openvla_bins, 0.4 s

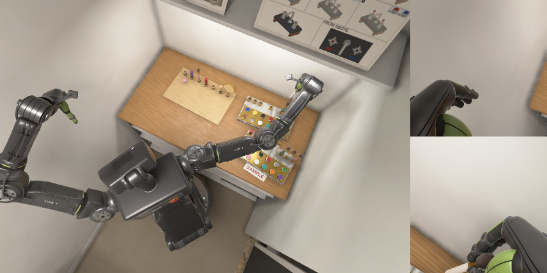R 482 -249 1148, 0 32 95, 41 -86 29, 3, tips 15 35 124, 23 53 125, 6 54 125, -10 43 56, -22 42 51. L -519 -109 851, 1 32 95, 47 83 -28, 96, tips 15 12 123, 21 -106 124, 4 -106 125, -13 -107 122, -28 -104 102. Base. Camera 1304, 0 -32 -95

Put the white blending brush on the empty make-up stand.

151 166 179 128 128 128 0 128 128 128 128 128 128 128 128 128 128 128 128 128 128 128 128 128 128 128 128 128 255 128 128 128 128 128 128 128 128 128 128 128 128 128 128 128 128 128 128
